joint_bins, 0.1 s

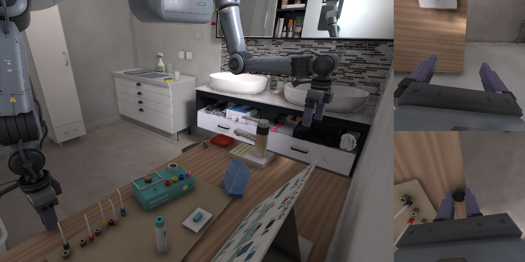R joints 20 70 -86 66 -23 3 -12, 206 -607 833, 1 0 -100, -99 -16 -1, 26. L joints 15 1 1 85 5 -99 -6, 518 265 1013, 0 0 -100, 0 100 0, 94. Torso joints 670. Base. Camera 823 -595 1320, -69 60 -41, 65 76 0

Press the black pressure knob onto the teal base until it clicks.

127 134 129 147 128 116 133 0 128 128 128 128 128 128 128 255 128 128 128 128
